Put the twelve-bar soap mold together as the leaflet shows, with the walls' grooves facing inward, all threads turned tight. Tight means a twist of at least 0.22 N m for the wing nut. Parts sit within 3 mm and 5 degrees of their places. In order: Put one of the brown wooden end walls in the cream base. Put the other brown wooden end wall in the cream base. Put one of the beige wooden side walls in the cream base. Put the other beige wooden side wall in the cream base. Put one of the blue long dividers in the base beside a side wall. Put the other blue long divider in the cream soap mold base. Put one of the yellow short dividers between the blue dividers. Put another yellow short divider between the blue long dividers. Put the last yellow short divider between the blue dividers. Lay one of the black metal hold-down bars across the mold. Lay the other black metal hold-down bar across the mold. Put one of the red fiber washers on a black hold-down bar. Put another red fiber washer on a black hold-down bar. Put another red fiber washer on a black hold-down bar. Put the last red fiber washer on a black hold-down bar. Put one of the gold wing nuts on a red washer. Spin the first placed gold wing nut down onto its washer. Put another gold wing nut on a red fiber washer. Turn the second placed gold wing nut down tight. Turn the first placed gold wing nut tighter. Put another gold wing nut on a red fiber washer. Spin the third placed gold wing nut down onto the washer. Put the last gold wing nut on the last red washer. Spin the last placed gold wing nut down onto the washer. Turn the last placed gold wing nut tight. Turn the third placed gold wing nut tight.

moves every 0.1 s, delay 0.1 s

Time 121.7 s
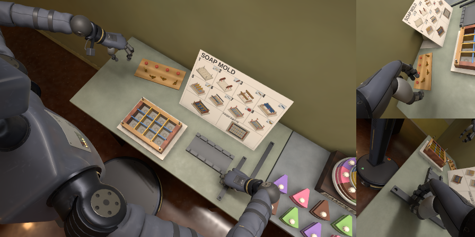C567 R558753283500600500417500555012t515534624i522561625m505561625r490542557l478542551e534665225 L443713412500600500402500479037t515479625i523428626m506427625r490460566l479461560e342644404

R464466518500490500500
R456470523500482500500
R451475526500477500500
R450479527500476500500
R449484527500475500500
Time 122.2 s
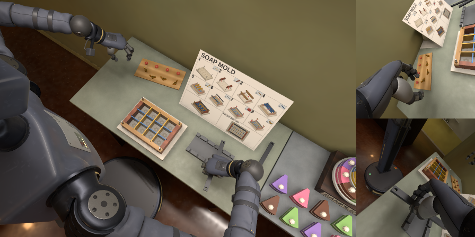C567 R538739294501600500405501531012t515534624i522561625m505561625r489543556l478542551e535660223 L443712412500600500402500479037t515479625i523428626m506427625r490460566l479461560e342644404

R449486527500474501500
R449487527500473501500t502528488m500485492
R449488527500473500500
R449490528500473500500
R449492527500472500500
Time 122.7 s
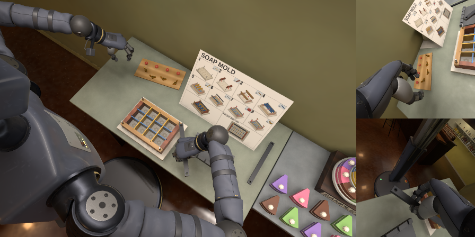C567 R510732308501600500402501482012t514534624i522561625m506561625r489543556l478542551e538665238 L443712412500600500402500479037t515479625i523428626m506427625r490460566l479461560e342644404

R449493527500471500500
R449494526500471500500
R451496526500471500500e487508564
R453499525499472501500e482506562
R462503520500475500500
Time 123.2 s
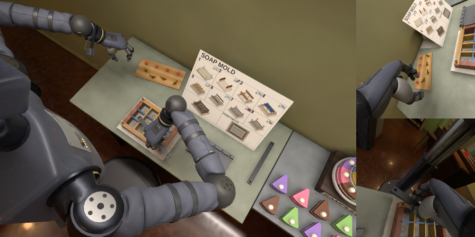C567 R481729323501600500428501430012t514534624i522561625m506561625r489543556l478542551e532672276 L443713412500600500402500479037t515479625i523428626m506427625r490460566l479461560e342644404

R472507515500480500500
R484510508500489500500
R493510503500496501500
R499507500
hold
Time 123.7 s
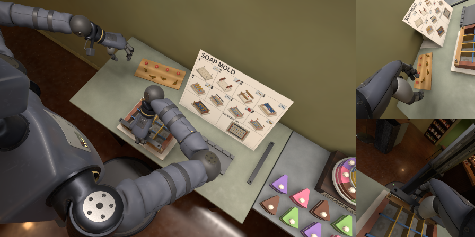C567 R472734327501600500443500418012t514534624i522561625m506561625r489543556l478542551e525674287 L443713412500600500402500479037t515479625i523428626m506427625r490460566l479461560e342644404

R500500499
hold
hold
hold
R501500500501500501500t501528488i499486495m499484492
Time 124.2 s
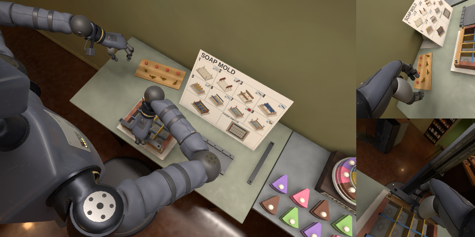C567 R472734327501600500443500418012t514534624i522561625m506561625r489543556l478542551e526674287 L443713412500600500402500479037t515479625i523428626m506427625r490460566l479461560e342644404

R501501500501500502500
R501503500502499504500
R502504500502499505500
R502503500502500504500
R501502500501500503500
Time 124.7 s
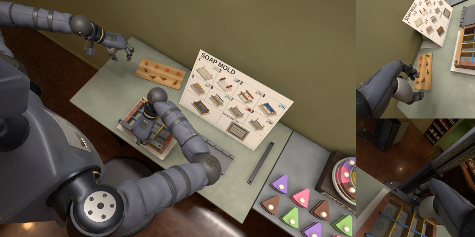C567 R473735327495600502444499417012t513534624i524561625m505561625r489543556l478542551e526675285 L443713412500600500402500479037t515479625i523428626m506427625r490460566l479461560e342644404

hold
hold
hold
R500500499501501500500
R500501499501503500500
R500503499500503500500
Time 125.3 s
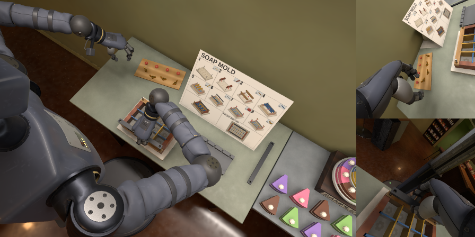C567 R473736327493600503443499418012t513534624i524561625m505561625r489543556l478542551e526675283 L443713412500600500402500479037t515479625i523428626m506427625r490460566l479461560e342644404

R500504499500502500500t503528489
R500505500
R500505500
R499505500
R500505500
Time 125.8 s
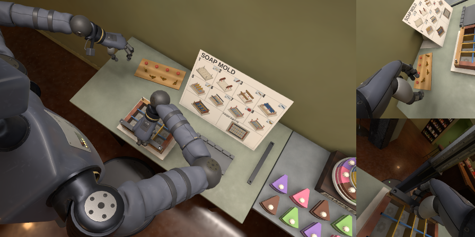C567 R473738327494600504441499420012t513533624i523560625m505561625r489543556l478542551e526677282 L443713412500600500402500479037t515479625i523428626m506427625r490460566l479461560e342644404

R500505500
R500505500
R500504500
R499503500
R499503499
